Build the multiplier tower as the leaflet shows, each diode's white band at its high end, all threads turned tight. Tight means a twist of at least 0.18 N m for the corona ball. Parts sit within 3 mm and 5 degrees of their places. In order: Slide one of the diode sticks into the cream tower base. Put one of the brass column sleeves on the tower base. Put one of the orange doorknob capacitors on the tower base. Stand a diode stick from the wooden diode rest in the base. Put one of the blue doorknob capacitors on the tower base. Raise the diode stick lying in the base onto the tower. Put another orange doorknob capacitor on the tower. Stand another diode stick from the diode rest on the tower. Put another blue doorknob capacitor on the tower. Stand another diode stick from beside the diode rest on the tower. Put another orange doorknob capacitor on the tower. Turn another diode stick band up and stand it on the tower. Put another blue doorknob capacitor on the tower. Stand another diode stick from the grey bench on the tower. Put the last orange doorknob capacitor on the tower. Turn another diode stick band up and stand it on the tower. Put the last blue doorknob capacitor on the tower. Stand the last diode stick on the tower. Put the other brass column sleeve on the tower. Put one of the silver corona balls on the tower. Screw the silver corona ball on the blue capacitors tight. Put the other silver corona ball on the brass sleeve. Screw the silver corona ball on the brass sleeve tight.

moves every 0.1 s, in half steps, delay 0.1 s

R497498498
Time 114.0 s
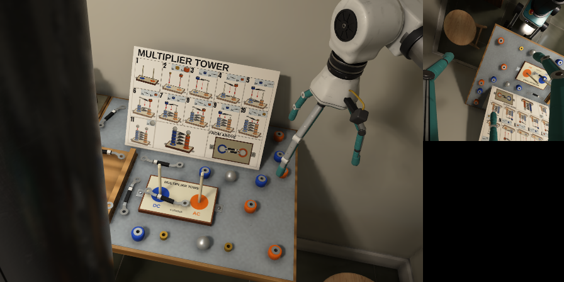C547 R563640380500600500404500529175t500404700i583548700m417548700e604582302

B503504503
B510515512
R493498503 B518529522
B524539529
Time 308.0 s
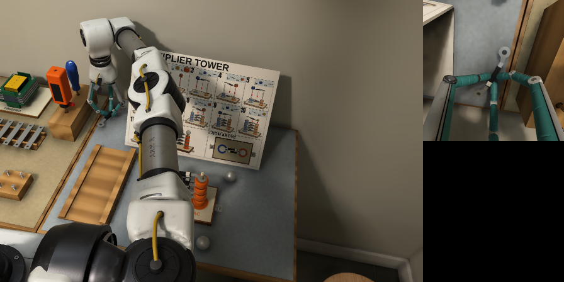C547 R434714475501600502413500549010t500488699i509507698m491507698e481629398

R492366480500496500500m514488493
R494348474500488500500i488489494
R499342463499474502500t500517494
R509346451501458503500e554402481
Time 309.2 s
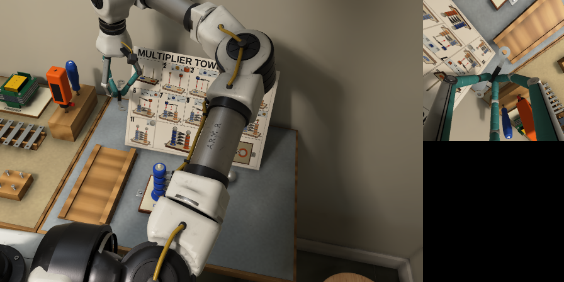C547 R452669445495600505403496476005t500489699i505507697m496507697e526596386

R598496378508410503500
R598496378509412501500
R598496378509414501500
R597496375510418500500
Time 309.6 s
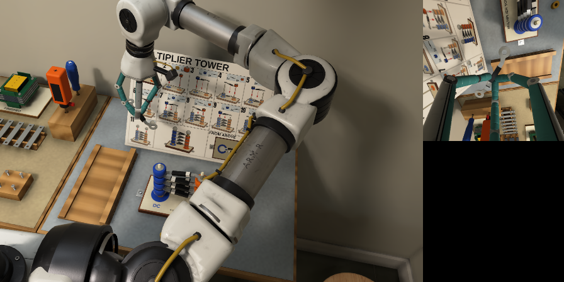C547 R467668426490599506426497432005t500489699i505507697m496507697e549599373

R599496374510424500500i488487494m512486494e614536379
R599498374510430500500
R592512383507440500500
R580526397506450499500
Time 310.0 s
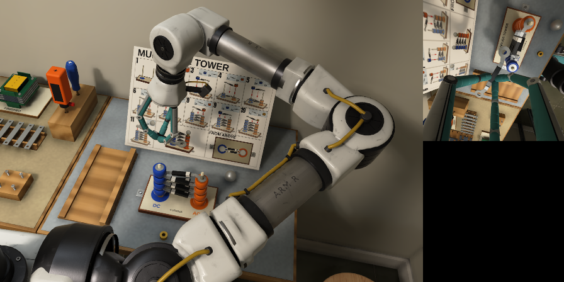C547 R484668406487599508462502408005t500489699i505506697m496506698e569605354

R555536426503466499500t500516494i489488494m510487494
R530538455
R512530479i490488494
R502520494
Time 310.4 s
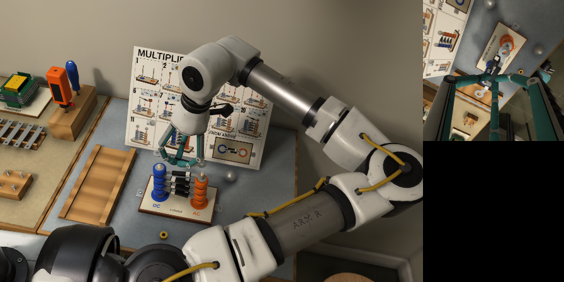C547 R494673392484598508483505402005t500489699i505506697m496506698e579612339

hold
hold
hold
hold
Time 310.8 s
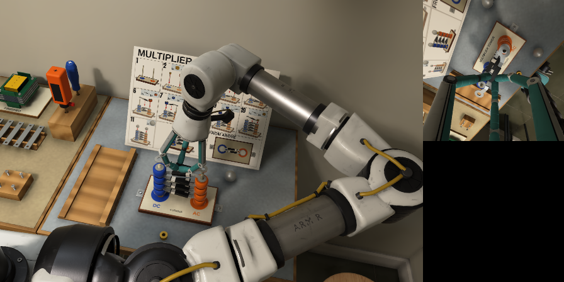C547 R495676392485599507484505401005t500489699i505506697m496506698e579614338

R498502496504504501500i490487494m510486493
R498506496506508502500
R498508496
R498510499504504501500
R498512499
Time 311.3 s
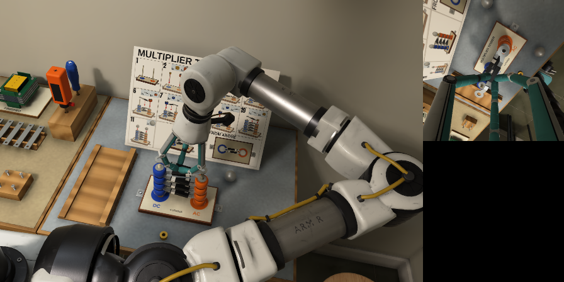C547 R495677392484598510481507402005t500488699i506505697m496506697e580614337

R497512498
R497512498
R497510498
R498506499
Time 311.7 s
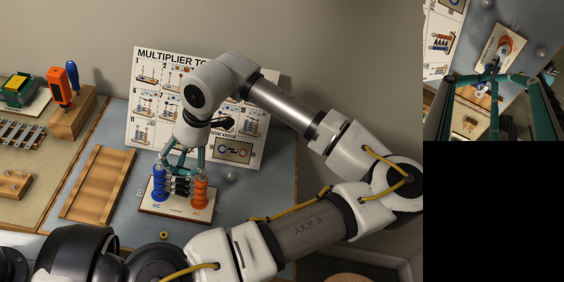C547 R495679392484598511481508402005t500488699i506505697m496506697e580615337

Rt500518494i489487494m510485494
hold
hold
R497504498
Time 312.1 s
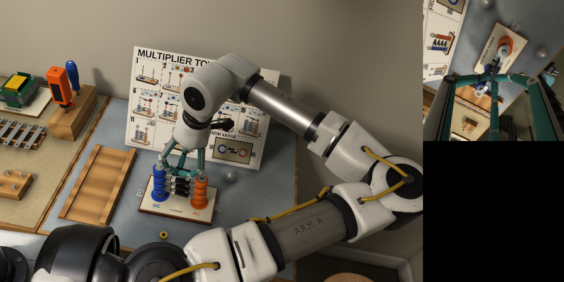C547 R495680392484598511481508402005t500488699i505505697m495505697e580616336

R497510498i491487494
R497514498t500518494i488491494m513490494
R497514498
R498510499
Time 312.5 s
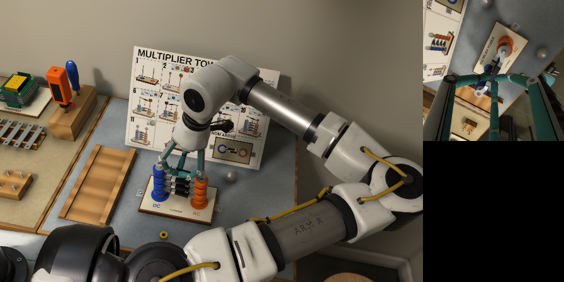C547 R495682392484598511481508402005t500488699i505505697m496505697e580616337

Rt500515494i489490494m511489493
Rt500514495i490490495m510489494
hold
R497498498t500515494i489490494m511489494
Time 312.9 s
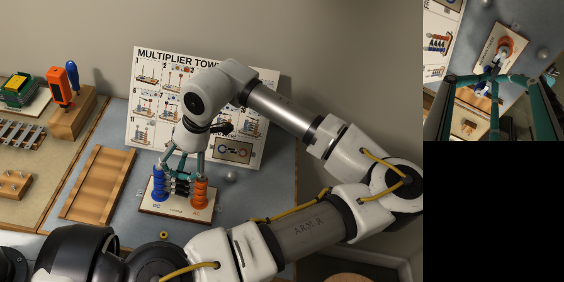C547 R495683392484598511481508402005t500489699i505506697m496506697e581617337

Rt500516494i489489494m512488494
hold
R497502498t500517494i488489493m513488493
R497506498
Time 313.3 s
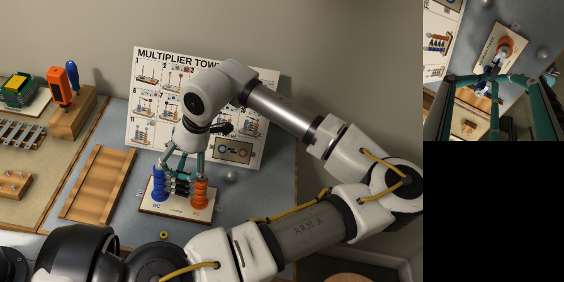C547 R495683392484598511481508402005t500489699i505506697m496506697e581617337

R497506498m513487493
hold
hold
hold
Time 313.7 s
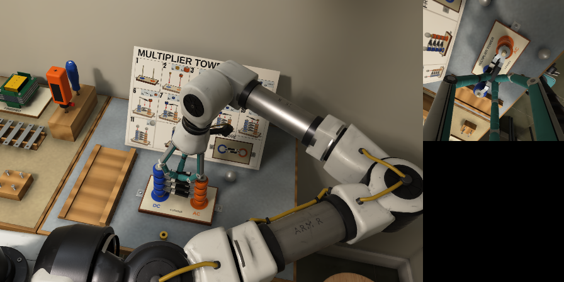C547 R495684392484598511481508402005t500489699i505506697m496506697e581617337

R498500499t500513496i490491496m510490495
Rt500504499i497497499m503497499
Rt500499500i501500500m499500500
R497494498t500499500i501501500m499501500
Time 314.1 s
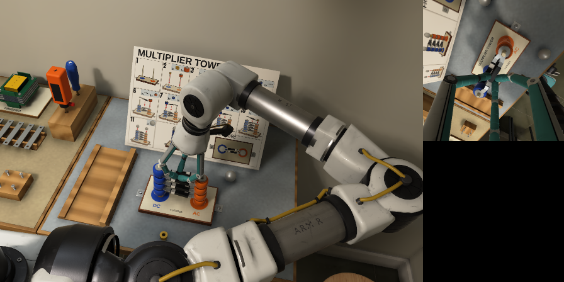C547 R495684392484598511481508402007t500488700i506507698m495507698e581617337

R497484498t500499500i501501500m499501500
R496472492t500498500i502501500m498501500e503490488
R489462470t500495499i506502500m493502500e505486482
R481462443499500497500t500489500i513505501m487505501e505486482
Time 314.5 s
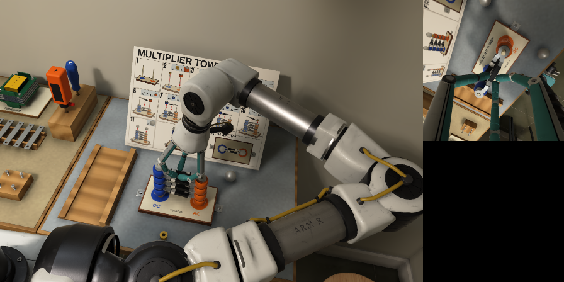C547 R495682391484598511481508402012t500485700i508508698m493508698e580617336

R472494413496498492500t500486500i516507501m484507501e500492493
R465536396492494487500i512505501m488505501e495496511
R463578398490492483500m493502501
R466606409486492481500i503501501
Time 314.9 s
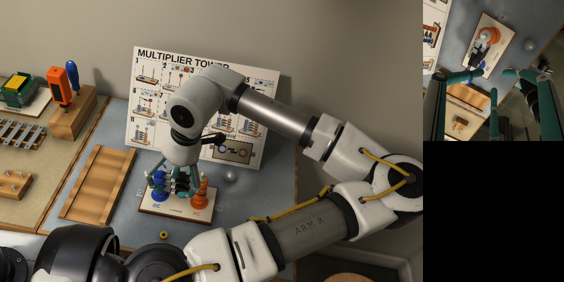C547 R491683378489599509483507402045t500470699i524515699m476515699e580614336

R473616433488492482500
R482616456489492485500
R489594473492494490500e478530546
R493566485496496492500e490522529
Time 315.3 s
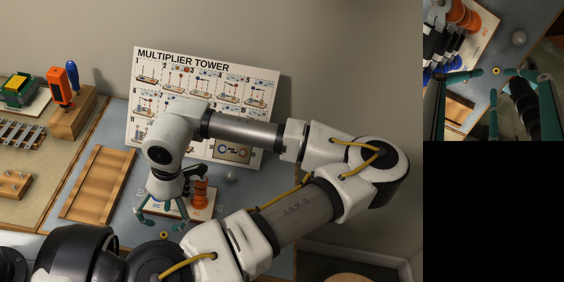C547 R488701368498600502487501401047t500470699i526516700m474515700e575617348

R496536492e494512513
R498516496e499508502
R498506499500500500500e506504492
hold
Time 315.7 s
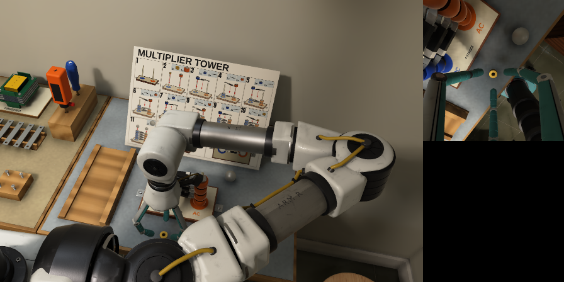C547 R488708366500600500489500401047t500470699i526516700m474515700e573619353

hold
hold
R497510498t500503500i498498500m503499500
R497524498t500505500i496497500m504497500
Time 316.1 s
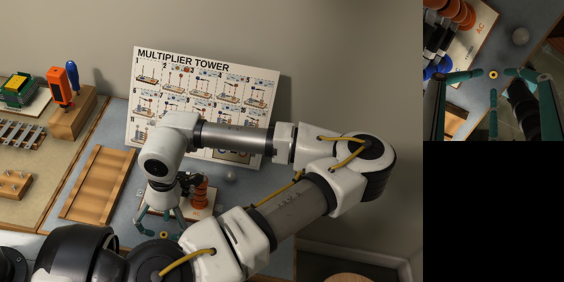C547 R488708367500600500488500401047t500470699i526516700m474515700e573619352

R497532498t500505500i496497500m504497500
R497532498t500505500i496497500m504497500
R498526499t500505500i495498500m504498500
R498520499t500505500i495498500m505498500
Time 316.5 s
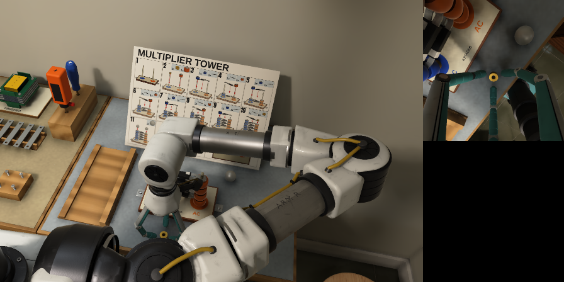C547 R487713366500600500488500401034t500477699i521512700m480511700e573621353

R498512499t500505500i495498500m504498500
Rt500505500i496497500m504498500
Rt500505500i496497500m504497500
Rt500505500i496497500m504497500
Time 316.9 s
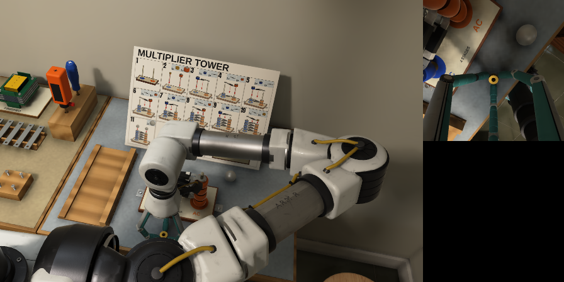C547 R488715367500600500488500401021t500484699i515509700m485509699e573623354

Rt500505500i496498500m504497500
Rt500501500i499500500m501499500
R497496498t500504498i494497497m506497497
R498484499t500509496i489493495m512494495
R499464502t500511496i486492494m515492494
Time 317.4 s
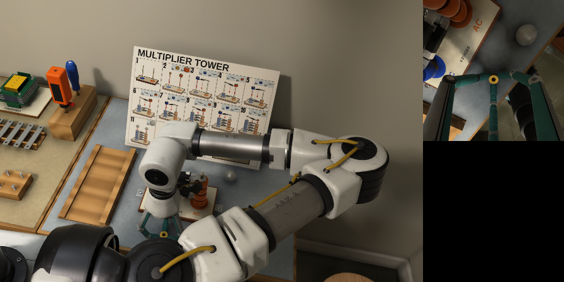C547 R488715366500600500488500401016t500486700i513507700m487507700e573623354

R508430513
R521400526500502500500t500508498i488493496m511492496e522458450
R539380546500504500500t500506498i491494497m509494497
R554370563500504500500
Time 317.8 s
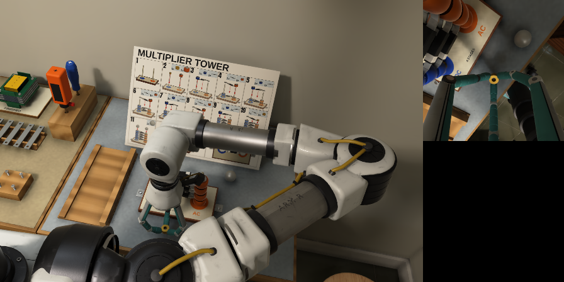C547 R489707368500600500488500401014t500487699i512507699m488507699e574619351

R566372577500506500500t500507498
R573374584i490494496m510494496
R575384585500506500500t500509497i488493495m511493495
R570400579t500510497i487492495m513492495
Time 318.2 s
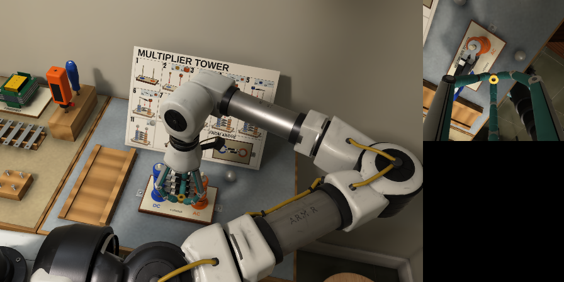C547 R499687380500600500485500401015t500487699i512507699m488507699e578614341

R553438561i486492495
R533478540
R515502520
R504510508
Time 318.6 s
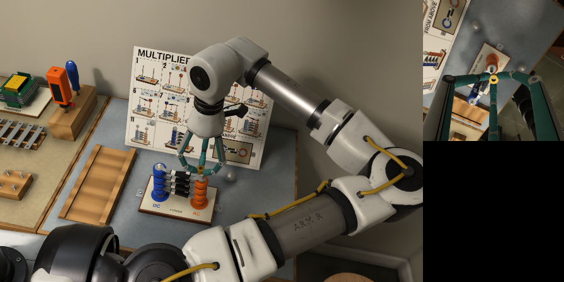C547 R509675391499600500484500401014t500487699i512507699m488507699e579612338

hold
R498502499
hold
hold
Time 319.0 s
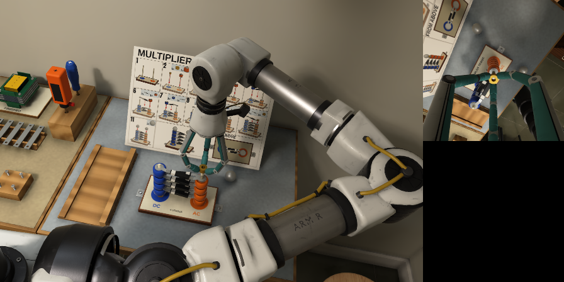C547 R510676392500600500484500401014t500487699i512507699m488507699e579613338

R497504498501500498500e502498494
R497510498
R497514498
R497518498
R498524496
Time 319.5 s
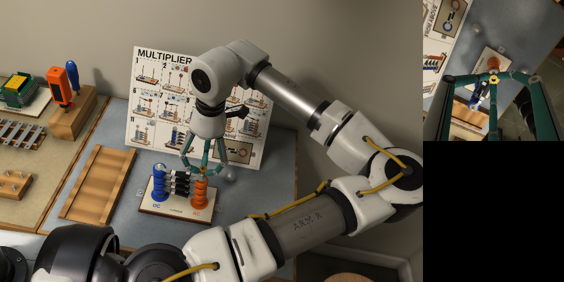C547 R510678392500600501484501401014t500487699i512507699m488507699e579613338

R498528496
R498526499
R498520499
R498512499
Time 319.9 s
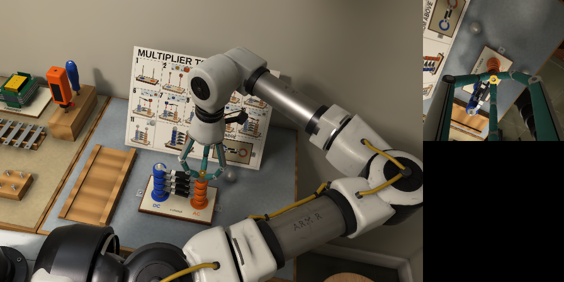C547 R510682392500600501484501401014t500487699i512507699m488507699e580614338

hold
hold
hold
R497500498t500508497i490493496m510495496
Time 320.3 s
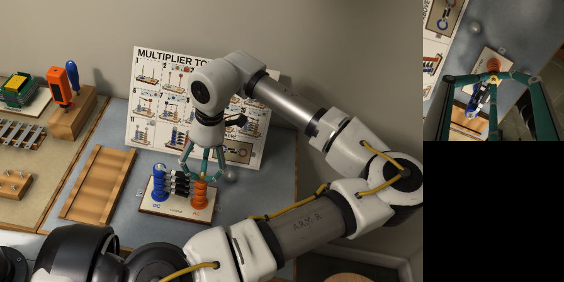C547 R510684392500600501484501401014t500487699i512507699m488507699e580615338

Rt500503499i497498499m503498499
Rt500499500i500501500m499500500
R498494499t500499500i501501500m499500500
R499482497t500498500i501501500m498501500
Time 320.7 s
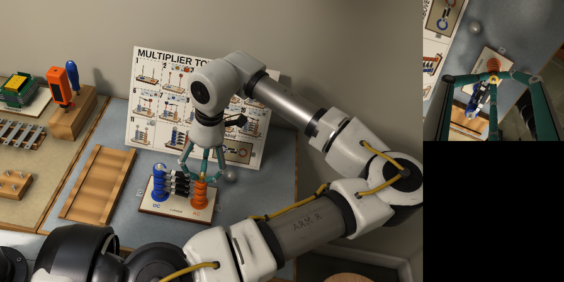C547 R510684392500600501484501401017t500486699i513508699m487507699e580615338

R498466492500496500500t500498500i502501500m498501500
R500450468500474500500t500495500i505503500m496503500
R503444442500448500500t500489500i509505500m491505500
R507460415500418500500t500485500i513507500m487508500e522510435
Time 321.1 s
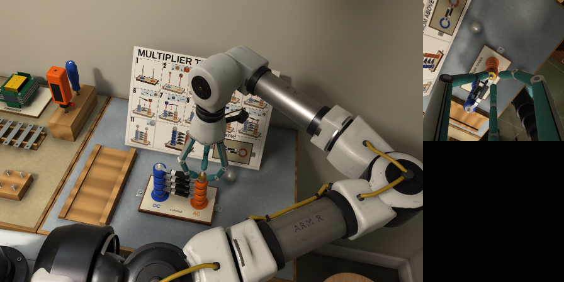C547 R510679390500600501491501400026t500481699i517510699m483510699e580614337

R509486402500398500500t500485500i513508500m487508500e527520422
R507514401498384499500i509505500
R506534407498378499500
R505550419498376499500
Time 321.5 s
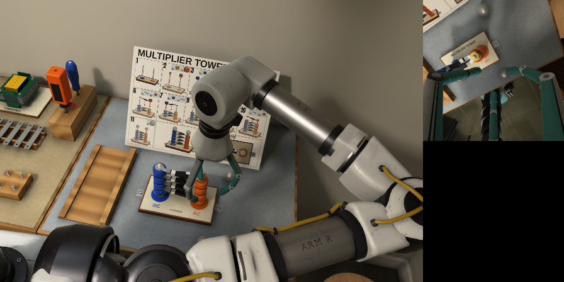C547 R511677375500600501545501410060t500464699i531518699m469518699e584616327

R506562431500374500500t500499500
R503576446500374500500m499500500
R501588460500376500500
R499596473498384499500
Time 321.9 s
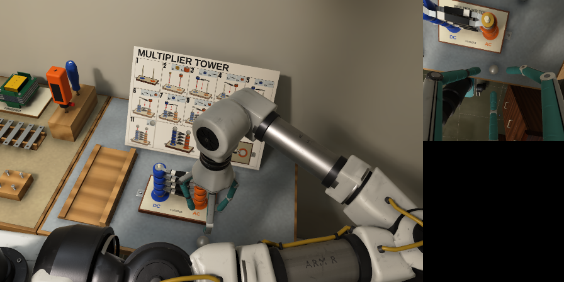C547 R513688364499600501591501460061t500463699i532518699m468518699e586623317

R499598484500394500500
R498584492500418500500
R498564496500444500500e503512488
R498538496500468500500e503502488
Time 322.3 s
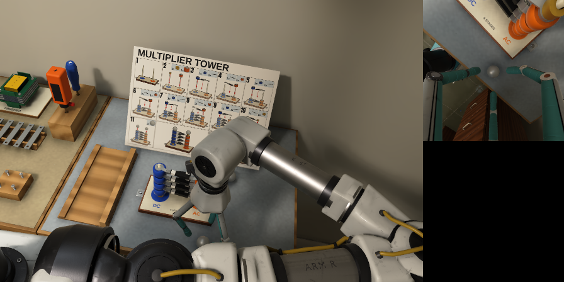C547 R513703362499600500599501513061t500463699i532518699m468518699e587628314

Re500500490
hold
hold
hold
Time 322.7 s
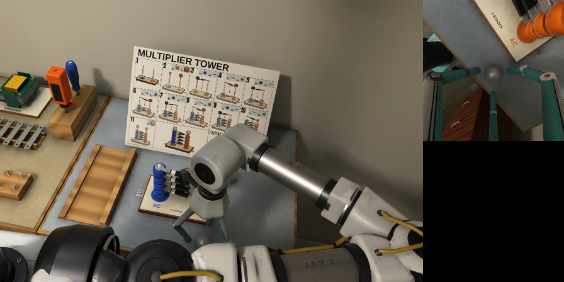C547 R513707362499600500597501523061t500463699i532518699m468518699e587628314

R497510501t500502500i498499500m502499500
R497524498t500504500i496498500m504498500
R497532498t500504500i496498500m504498500
R498530499t500504500i496498500m504498500
R498524499t500504500i496497500m504498500
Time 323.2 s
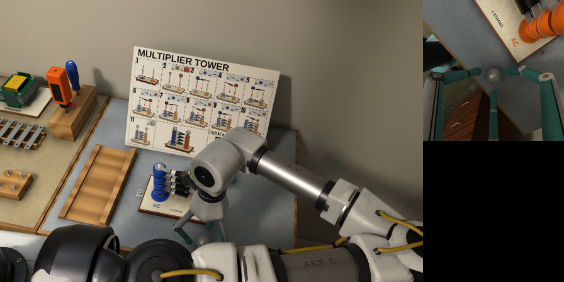C547 R513710362499600500597501523054t500466699i529517700m471517699e587628314

R498518499501500498500t500504500i496497500m504498500
R496512499t500504500i496498500m504498500
R496508499t500504500i495498500m504498500
Rt500504500i496498500m504498500
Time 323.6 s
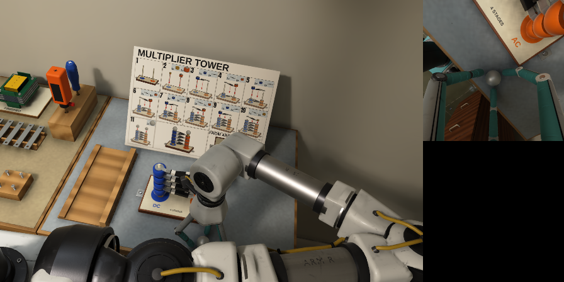C547 R513714362500600500597500523043t500472699i524513699m476514699e587629315

R498500499t500504500i496497500m504498500
Rt500504500i496497500m504498500
Rt500504500i496498500m504498500
Rt500504500i499500500m504497500
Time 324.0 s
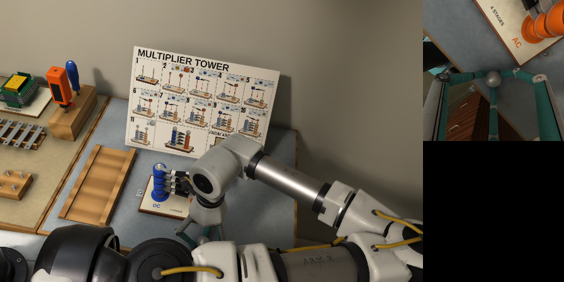C547 R513714362500600500597500523032t500477699i519511700m480512699e587629316

Rt500502500i496498499m503498499
R497496498t500506498i490494497m509495497
R497484498i489493496m510494496
R494468501500498500500t500507498
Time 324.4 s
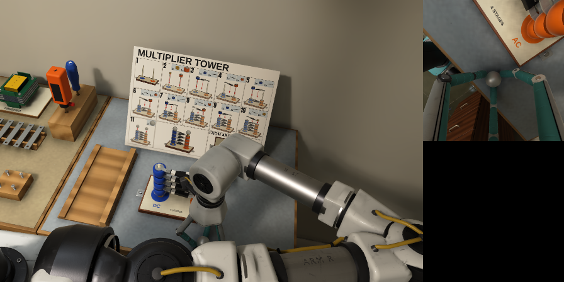C547 R513714362500600500597500523030t500478699i518510700m482511700e587629315

R489440509500482500500m509495497
R478418521500460500500m509496497
R465406537500432500500
R453406548500412500500e482456575
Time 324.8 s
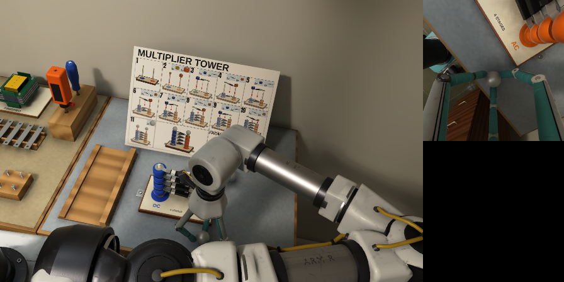C547 R512707363500600500595500531029t500478699i517510699m482510699e587627317

R446414555500398500500t500508497i489493496m512494496
R443424558500390500500t500510497i487492496m513494496
R443432558500386500500i487492495m513493496
R443438558500384500500e465464580
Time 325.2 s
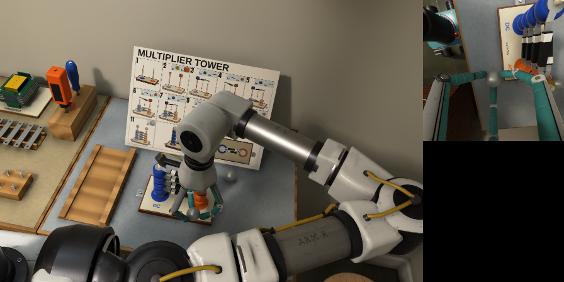C547 R504693372500600500567500574028t500479699i517510699m482511699e583620331

R442440560500384500500e461466578
R441440561500384500500e458464576
R440438563500386500500
R439438565500388500500
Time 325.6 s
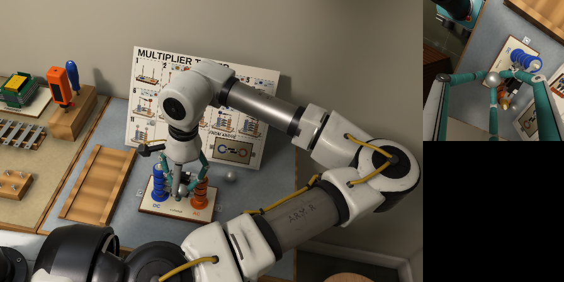C547 R496684382500600500509500600028t500479699i517510699m482510699e576614346

R436440565502396501500
R438450562502408501500
R453474548502430501500e464490548
R468500529500454500500e478502529
